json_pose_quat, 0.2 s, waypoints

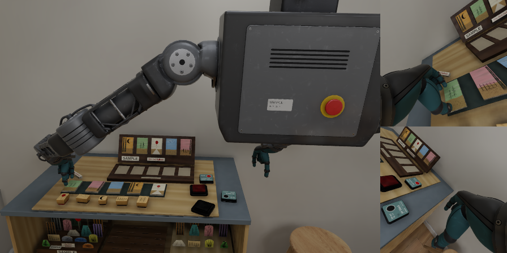R 394 -60 123, -1 0 -100, 94 34 -1, 53, tips 15 0 124, 15 93 125, 6 44 74, -10 40 66. L 360 757 58, 0 0 -100, -98 -19 0, 43, tips 15 -18 124, 24 -75 126, 6 -75 125, -10 -40 66. Base. Camera -620 209 652, 95 3 -33, 4 -100 2
{"right": {"position": [0.394, -0.060, 0.123], "rotation": [0.006, -0.576, -0.817, 0.002], "gripper": 0.053, "thumb": [0.015, 0.000, 0.124], "index": [0.015, 0.093, 0.125], "middle": [0.006, 0.044, 0.074], "ring": [-0.010, 0.040, 0.066]}, "left": {"position": [0.360, 0.757, 0.058], "rotation": [0.002, 0.772, -0.636, 0.001], "gripper": 0.043, "thumb": [0.015, -0.018, 0.124], "index": [0.024, -0.075, 0.126], "middle": [0.006, -0.075, 0.125], "ring": [-0.010, -0.040, 0.066]}, "base": [0.000, 0.000, 0.000]}

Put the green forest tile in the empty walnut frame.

{"right": {"ring": [-0.010, 0.041, 0.066]}, "left": {"position": [0.367, 0.758, 0.057], "rotation": [0.002, 0.732, -0.681, 0.001], "thumb": [0.015, -0.017, 0.124], "index": [0.023, -0.076, 0.126], "middle": [0.006, -0.076, 0.125]}}
